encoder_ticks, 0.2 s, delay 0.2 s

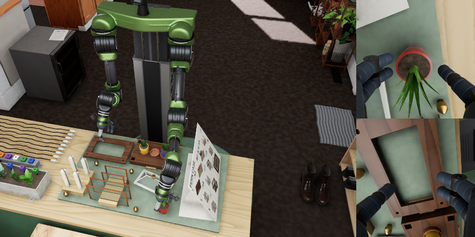R joints -17 -3 135 -17 -96 -160, 436 -143 949, -1 1 -100, -98 18 2, 59, tips 0 -39 145, 12 38 146, -12 38 147. L joints 8 45 51 21 -62 147, 782 284 890, 0 0 -100, 94 -35 0, 63, tips 0 41 145, 12 -39 147, -12 -40 147. Torso joints 600. Base. Camera 1598 513 2301, -71 -14 -69, -21 98 1
1852,2019,3582,1857,956,231,59,0,-39,145,12,38,146,-12,38,147,2138,2566,2632,2283,1346,3725,63,0,41,145,12,-39,147,-12,-40,147,600,0,0,2048

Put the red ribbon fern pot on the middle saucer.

1852,2019,3582,1857,956,231,60,0,-39,145,12,38,147,-12,38,147,2139,2564,2621,2286,1357,3720,63,0,41,145,12,-39,147,-12,-40,147,600,0,0,2048
